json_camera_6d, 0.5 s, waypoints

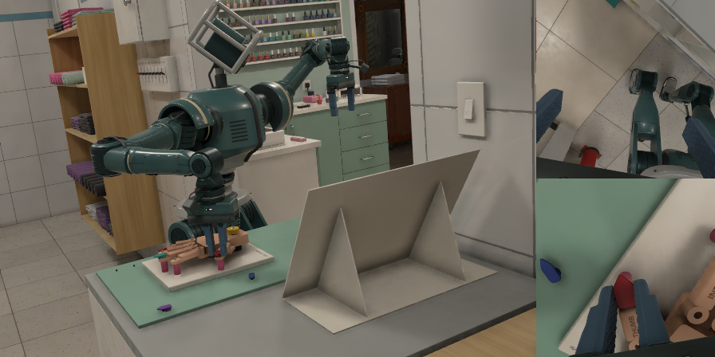R -117 167 1378, 10 97 23, -97 4 25, 17. L 251 -231 1995, 11 97 22, -58 24 -78, 110. Base. Camera 529, -11 -97 -22
{"right": {"position": [-0.117, 0.167, 1.378], "rotation": [-0.230, 0.248, -0.941, -0.968, 0.041, 0.247], "gripper": 0.017}, "left": {"position": [0.251, -0.231, 1.995], "rotation": [0.807, 0.048, -0.589, -0.581, 0.244, -0.776], "gripper": 0.110}, "base": [0.000, 0.000, 0.000]}

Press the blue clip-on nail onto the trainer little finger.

{"right": {"position": [-0.117, 0.160, 1.376], "rotation": [-0.230, 0.254, -0.939, -0.967, 0.046, 0.249], "gripper": 0.032}, "left": {"position": [0.251, -0.231, 1.996], "rotation": [0.807, 0.048, -0.589, -0.581, 0.243, -0.776], "gripper": 0.110}, "base": [0.000, 0.000, 0.000]}
